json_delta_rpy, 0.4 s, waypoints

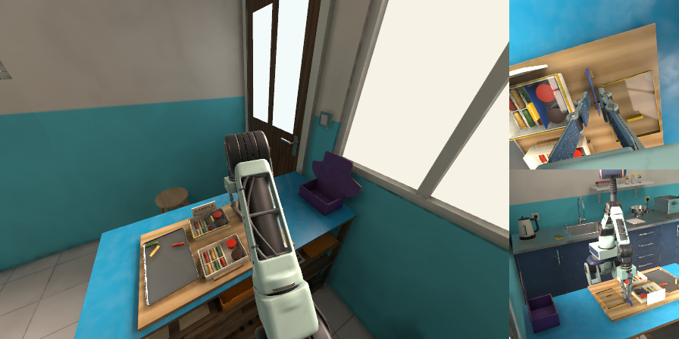R 603 -150 75, 0 1 -100, -1 -100 -1, 20. Base. Camera -2 91 687, 75 -42 -51, -49 -87 0

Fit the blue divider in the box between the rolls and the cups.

{"arm": {"position": {"x": -0.4, "y": 1.5, "z": -15.2}, "rotation": {"roll": -0.7, "pitch": 0.0, "yaw": -0.1}}, "base": {"forward": 0.0, "left": 0.1, "turn_left": 0.0}}
